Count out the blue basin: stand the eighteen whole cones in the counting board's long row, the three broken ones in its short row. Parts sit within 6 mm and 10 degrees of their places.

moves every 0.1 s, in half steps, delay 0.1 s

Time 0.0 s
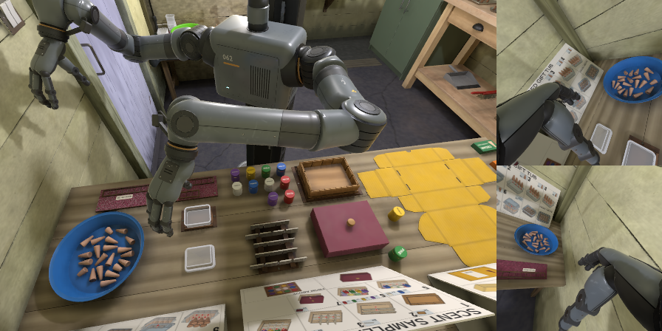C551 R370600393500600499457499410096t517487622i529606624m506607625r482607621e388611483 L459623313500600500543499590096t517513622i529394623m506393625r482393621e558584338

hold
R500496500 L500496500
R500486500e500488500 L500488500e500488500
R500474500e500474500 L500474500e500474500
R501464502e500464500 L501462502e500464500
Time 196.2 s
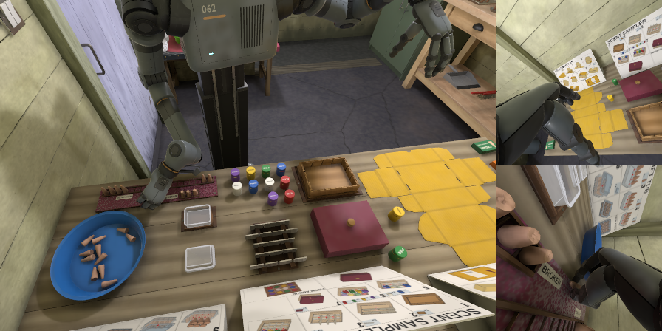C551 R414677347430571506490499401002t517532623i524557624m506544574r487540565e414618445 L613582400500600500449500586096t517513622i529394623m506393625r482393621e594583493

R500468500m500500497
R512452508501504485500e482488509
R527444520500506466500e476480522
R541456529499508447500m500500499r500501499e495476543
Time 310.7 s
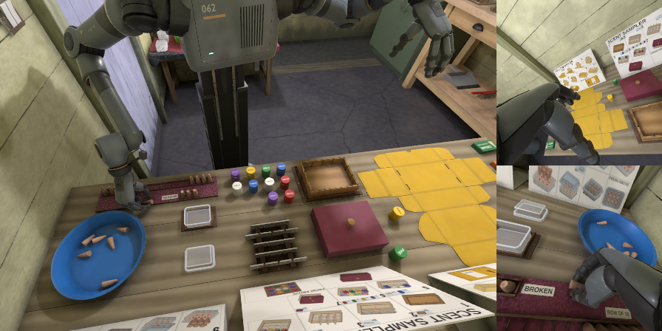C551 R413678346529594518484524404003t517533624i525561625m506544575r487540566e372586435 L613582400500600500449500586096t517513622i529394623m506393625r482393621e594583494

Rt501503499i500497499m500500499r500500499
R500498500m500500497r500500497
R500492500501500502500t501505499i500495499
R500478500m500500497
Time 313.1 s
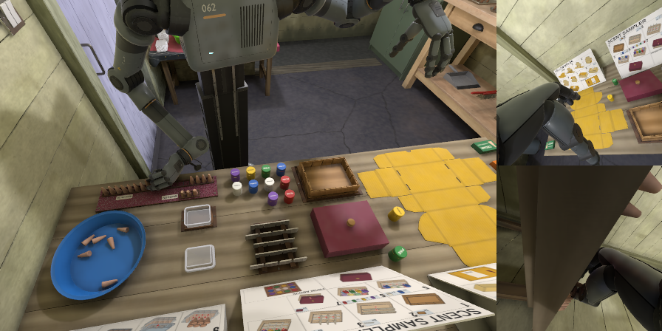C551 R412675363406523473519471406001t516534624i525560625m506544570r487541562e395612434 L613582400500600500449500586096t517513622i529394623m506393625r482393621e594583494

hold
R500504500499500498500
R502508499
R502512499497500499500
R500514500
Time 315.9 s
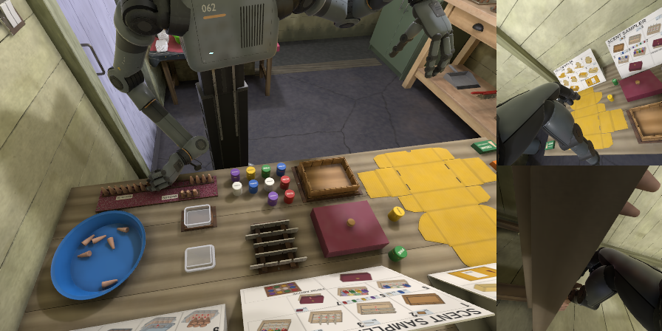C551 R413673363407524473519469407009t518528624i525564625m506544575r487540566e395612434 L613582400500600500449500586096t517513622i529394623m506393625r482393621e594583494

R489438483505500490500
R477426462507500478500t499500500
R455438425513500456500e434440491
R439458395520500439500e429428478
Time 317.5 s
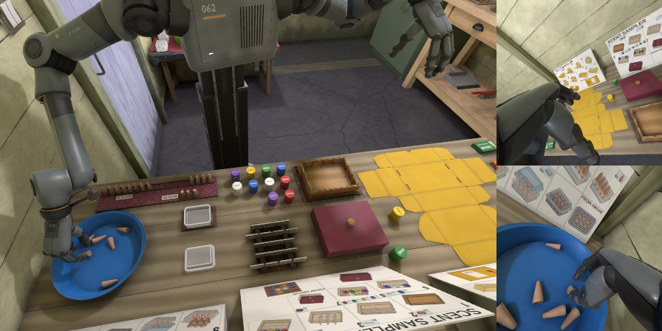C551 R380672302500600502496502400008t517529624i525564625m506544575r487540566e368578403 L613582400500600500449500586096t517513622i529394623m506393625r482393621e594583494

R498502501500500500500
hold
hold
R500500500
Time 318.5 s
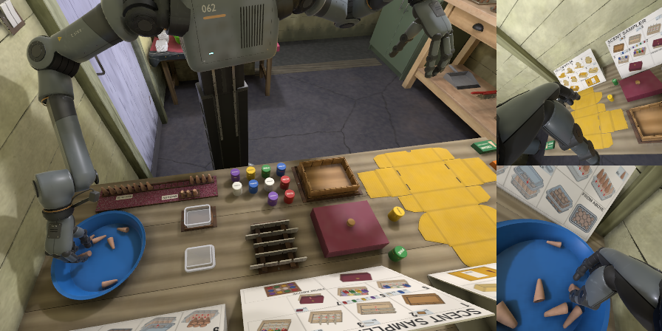C551 R380674302500600502495502400008t517529624i525564625m506544575r487540566e368580403 L613582400500600500449500586096t517513622i529394623m506393625r482393621e594583493

R500518500
R501512502
R500504500
hold
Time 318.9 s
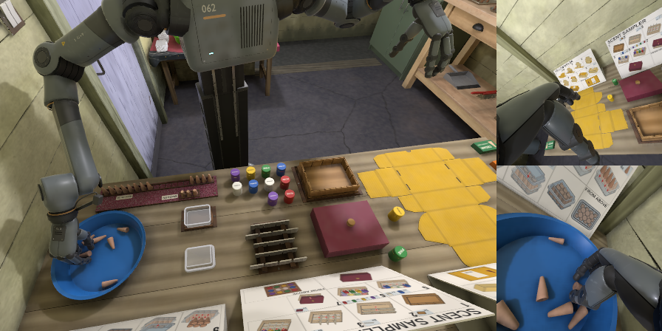C551 R380677302500600502495502400008t517529624i525564625m506544575r487540566e370584403 L613582400500600500449500586096t517513622i529394623m506393625r482393621e594583493

hold
Rt500502500i500498500
Rt500506500i500494500
hold
Rt500501500
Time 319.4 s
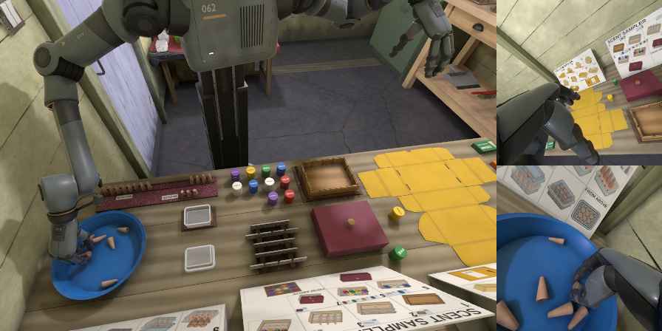C551 R380677302500600502495502400005t517531624i525562626m506544575r487540566e370584403 L613582400500600500449500586096t517513622i529394623m506393625r482393621e594583494

Rt500504498i499496498m500500499r500500499
Rm500500497r500500498
Rr500500497
Rt501504499m500500497
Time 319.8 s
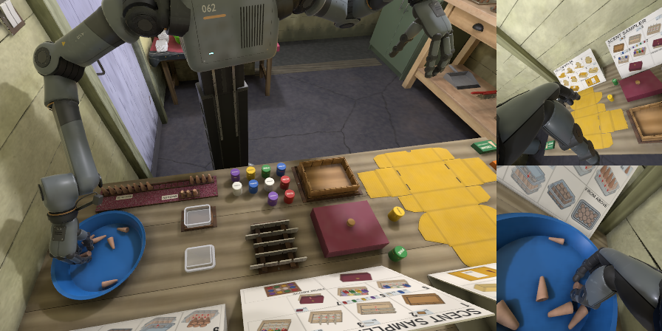C551 R380677302500600502495502400004t516531623i525561625m506544573r487540565e370584403 L613582400500600500449500586096t517513622i529394623m506393625r482393621e594583494

hold
Rm500500498r500501498
R500496500
R500492500
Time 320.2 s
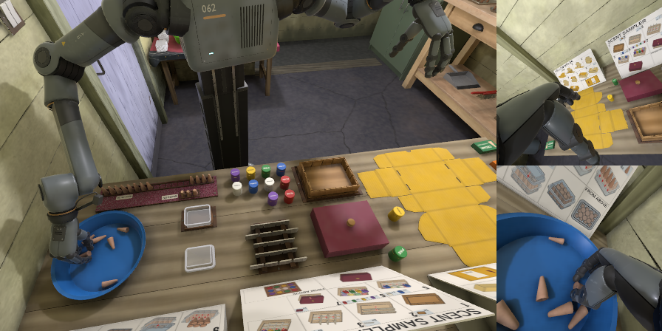C551 R380677302500600502495502400004t516532623i525561625m506544570r487541562e370584403 L613582400500600500449500586096t517513622i529394623m506393625r482393621e594583494

R500480500
R501466502
R509456514500502500500t500500501i500500501m500500505r500499505
R509470514t500501501i500499501
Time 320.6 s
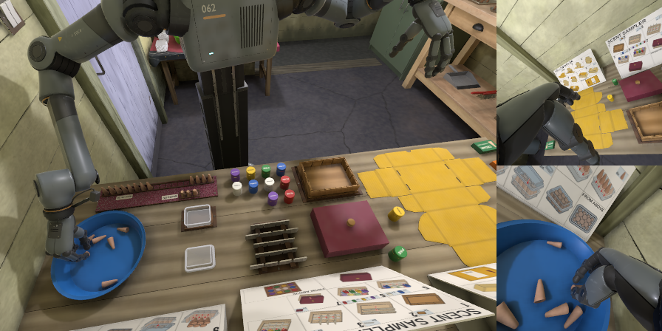C551 R380672303500600502495502400000t517535623i524558624m506544570r487541562e368581403 L613582400500600500449500586096t517513622i529394623m506393625r482393621e594583493

R505492507t500502501i500498501
Rt500504500i500496500
Rt500505500i500495500
Rt500494500i501506500
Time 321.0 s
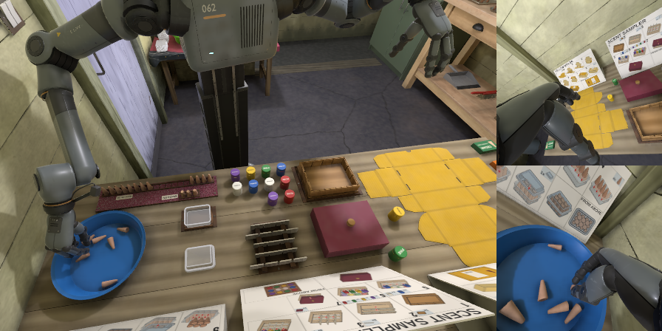C551 R381669304500600502494502400000t517538624i524555625m506544575r487540567e367578406 L613582400500600500449500586096t517513622i529394623m506393625r482393621e594583494

Rt500490500i501510500
hold
hold
hold
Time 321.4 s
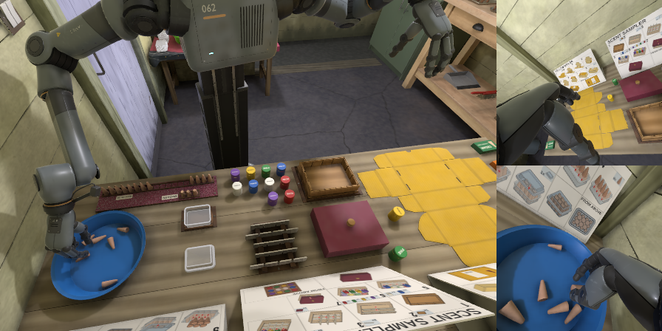C551 R381669304500600502494502400007t517529624i525563625m506544575r487540567e367578405 L613582400500600500449500586096t517513622i529394623m506393625r482393621e594583493

hold
hold
hold
R504504505500510500500
R507506508500524500500
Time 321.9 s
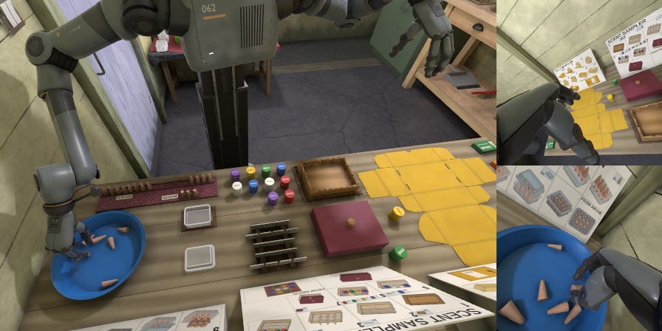C551 R381669304500600502493502400009t517529624i525564625m506544575r487540567e367578405 L613582400500600500449500586096t517513622i529394623m506393625r482393621e594583494

R511506513500542500500
R515504518500556500500
R520500520500566500500
R523500521501570502500
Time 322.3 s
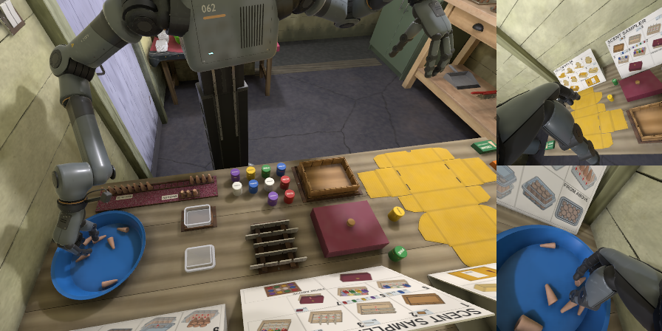C551 R384671308501600502460502409009t517529624i525564625m506544575r487540567e372590412 L613582400501600500449500586096t517513622i529394623m506393625r482393621e594583494

R523502521501572502500e544560498
R523502521501572502500e545554489
R520504520501566502500
R517504517501556502500
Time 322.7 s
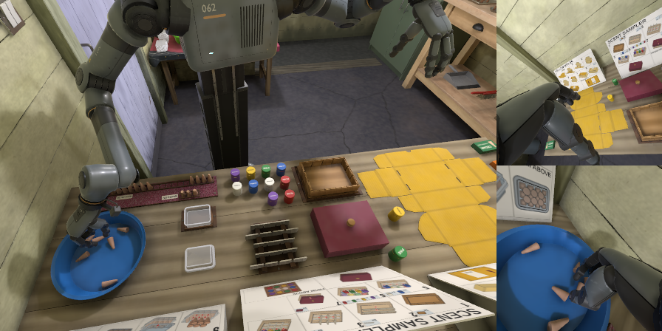C551 R389671312501600501418501442009t517529624i525564625m506544575r487540567e381603412 L613582400501600500449500586096t517513622i529394623m506393625r482393621e594583494

R513506512503540501500
R509508507502524499500
R506506504500510500500
hold
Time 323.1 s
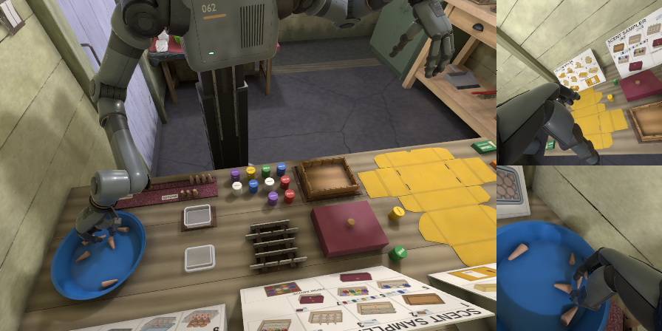C551 R391672315501600500406502466009t517529624i525564625m506544575r487540567e389611410 L613582400500600500449500586096t517513622i529394623m506393625r482393621e594583494

hold
hold
hold
R500514500502502499500
R500526500
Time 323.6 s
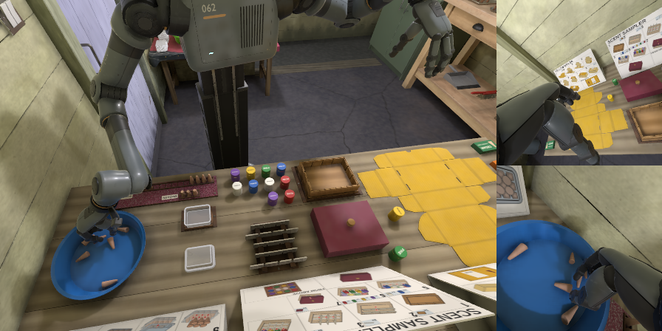C551 R391673315501600501406501466009t517529624i525564625m506544575r487540567e389611410 L613582400500600500449500586096t517513622i529394623m506393625r482393621e594583494

R501526497
R499518498
R500510500
hold
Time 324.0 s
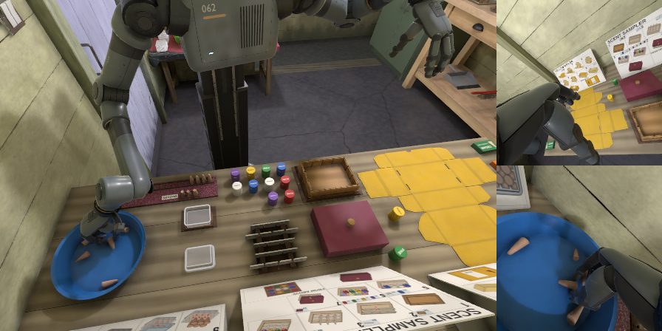C551 R391678315501600501406502467009t517529624i525564625m506544575r487540567e391612409 L613582400500600500449500586096t517513622i529394623m506393625r482393621e594583494

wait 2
Rt500503500i500497500
Rt500505500i500495500
Rt500505500i500494500
Rt500505500i500494500
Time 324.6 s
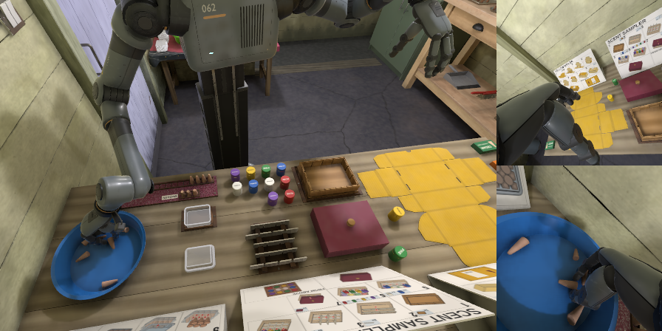C551 R392678315501600501406502467006t517531624i525563625m506544575r487540567e391612409 L613582400500600500449500586096t517513622i529394623m506393625r482393621e594583494

Rt500502499i500496499
Rt501503499i500496498m500500498r500500498
Rm500500497r500500497
hold
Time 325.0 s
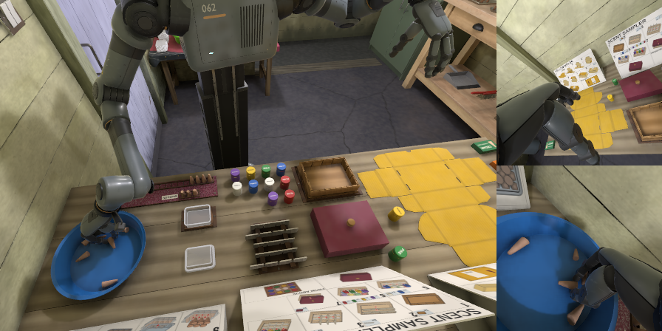C551 R392678315501600501406502467004t517532624i525560625m506544575r487540566e391612409 L613582400500600500449500586096t517513622i529394623m506393625r482393621e594583494

Ri500497499m500500497r500500497
hold
hold
R500496500
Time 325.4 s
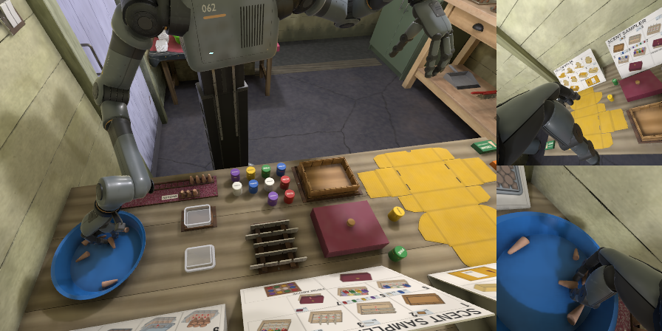C551 R392678315501600501406502467004t517532624i525560625m506544570r487540562e391612409 L613582400500600500449500586096t517513622i529394623m506393625r482393621e594583494

R498490501
R498476501
R501462502500498500500
R512448515500486500500
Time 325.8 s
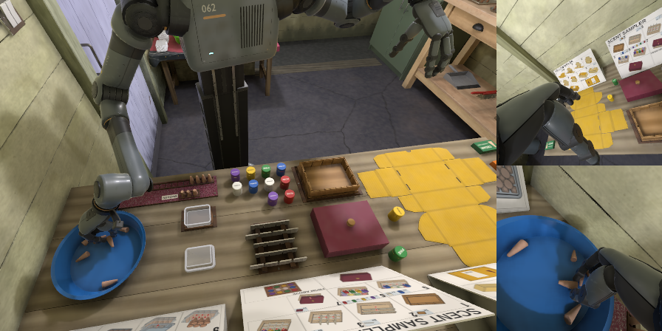C551 R392674315502600501406502467004t517532624i525560625m506544570r487540562e390612409 L613582400500600500449500586096t517513622i529394623m506393625r482393621e594583494

R524442534500470500500
R538458556500452500500e454456565
R550480571498436501500e448440577
R558494579498428501500
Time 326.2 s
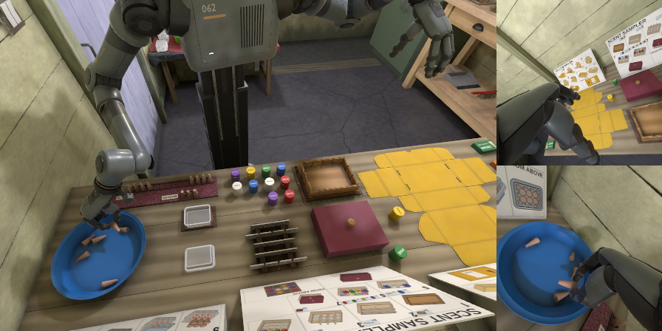C551 R398664324501600501419501442004t517532624i525560625m506544570r487540562e384606418 L613582400500600500449500586096t517513622i529394623m506393625r482393621e594583494

R560500578500428500500
R561512577500428500500
R560524573499432498500e471434543
R545542558501446497500
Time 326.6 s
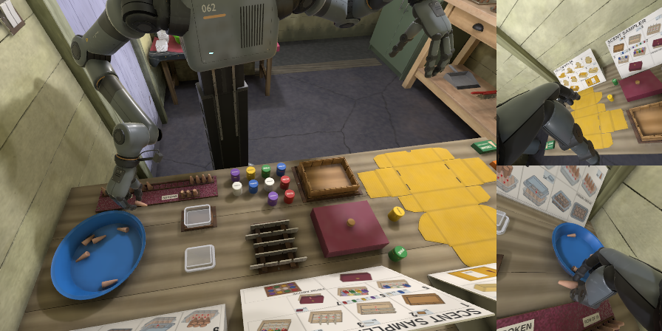C551 R412665341499600501461501408004t517532624i525560625m506544570r487540562e375591434 L613582400500600500449500586096t517513622i529394623m506393625r482393621e594583494

R529556538501464497500
R515552518499482498500
R504536505499494498500
R501518502
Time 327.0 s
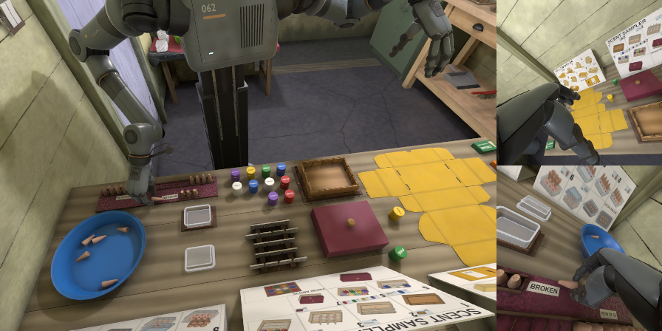C551 R417675348499600501483501401004t517532624i525560625m506544570r487540562e374588437 L613582400500600500449500586096t517513622i529394623m506393625r482393621e594583493

R500506500
hold
hold
Rt500503499i500498499
Rt500501500i500499500
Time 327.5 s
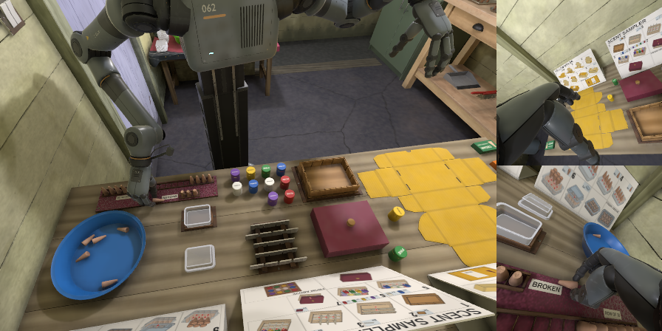C551 R417677348500600501483501401004t517532624i525560625m506544570r487540562e375589438 L613582400500600500449500586096t517513622i529394623m506393625r482393621e594583494

Rt500499500i500501500
Rt500498500i500501500
Rt500498500i500502500
Rt500498500i500502500
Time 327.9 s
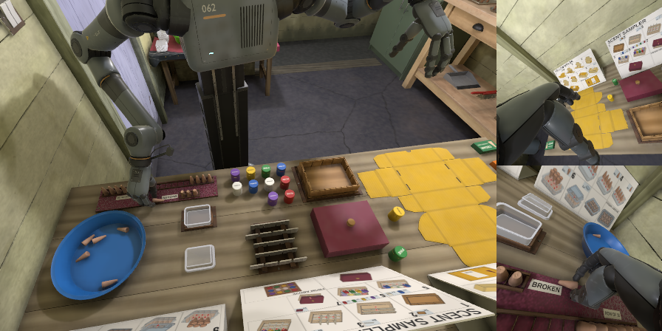C551 R417677348500600501483501401006t517530624i525562625m506544570r487540562e375589438 L613582400500600500449500586096t517513622i529394623m506393625r482393621e594583494

Rm500500501r500500501
Ri500501500m500500503r500500503
hold
Rm500500503r500500503
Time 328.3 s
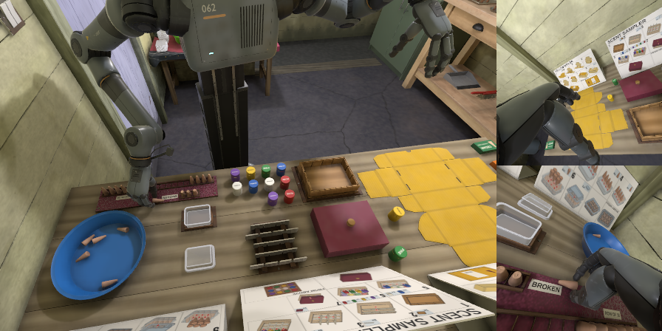C551 R417677348500600501483501401008t517529624i525564625m506544572r487540564e375589438 L613582400500600500449500586096t517513622i529394623m506393625r482393621e594583494

hold
hold
R511500500503498535500m500500501r500500501
R522502502508496572500
R529504502509492586500
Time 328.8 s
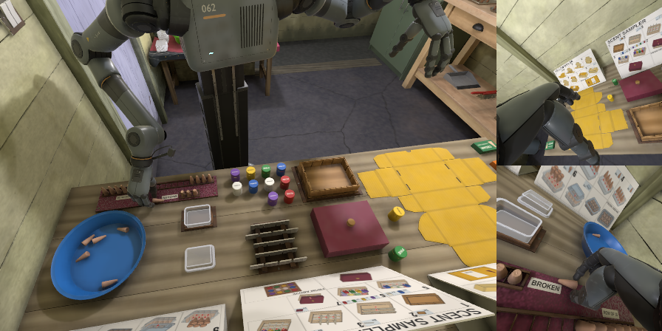C551 R418677348490599502484500401008t516529624i525564625m506544574r487540566e376592436 L612582400501600500449500586096t517513622i529394623m506393625r482393621e594583493

R528506500510490584500
R523506500508492566500e554564439
R515504501506492543500
R505502502504496522500
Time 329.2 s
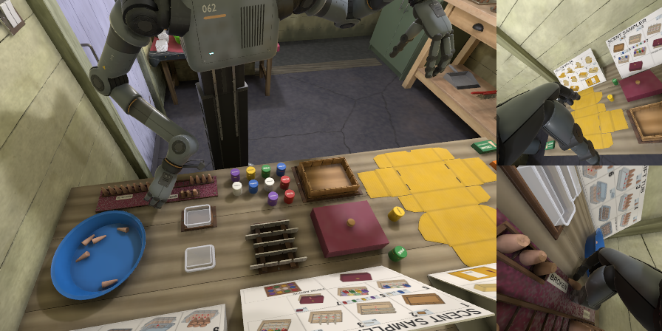C551 R421677348436577505490499401008t516529624i525564625m506543575r487540567e387609421 L613582399500600500449500586096t517513622i529394623m506393625r482393621e594583494

hold
R501500502500500500500
R502500499
hold
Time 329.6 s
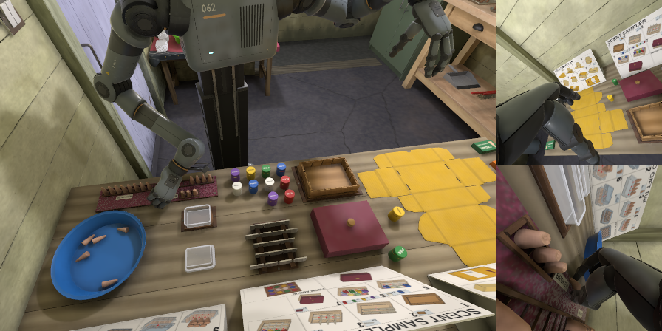C551 R422677348429570505492499400008t517529624i525564625m506543575r487540567e389611419 L613582400501600500449500586096t517513622i529394623m506393625r482393621e594583494

hold
R500502496500504500500t500503500i500497500
R502504493499506498500t500505500i499495500
R502504495t500505500
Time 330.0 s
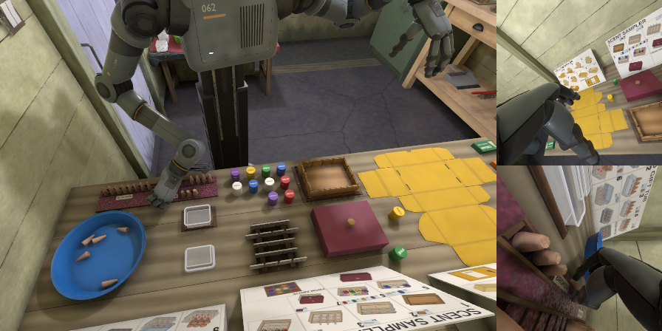C551 R422678348429570506490499400006t517530624i525562625m506543575r487540567e390612419 L613582400500600500449500586096t517513622i529394623m506393625r482393621e594583494

R502502499500502500500t500505500i499495500
Rt501506500i499495500
Rt501504500
Rt502504498i500496498m500500499r500500499
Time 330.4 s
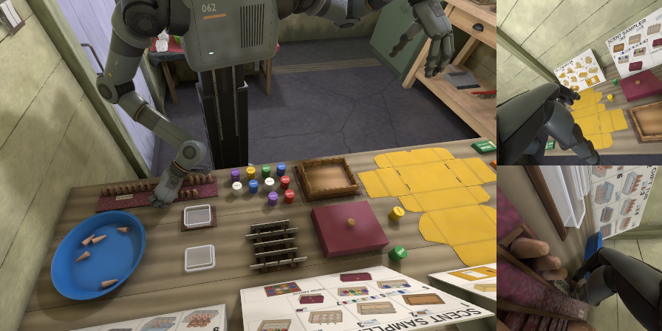C551 R422678348429570507489499401001t516534624i524558626m506543575r487540567e391613418 L613582400500600500449500586096t517513622i529394623m506393625r482393621e594583494

R497498499m500500497r500500497
R497492499
R498478501t501504499m500500497r500500497
R501464502499500498500
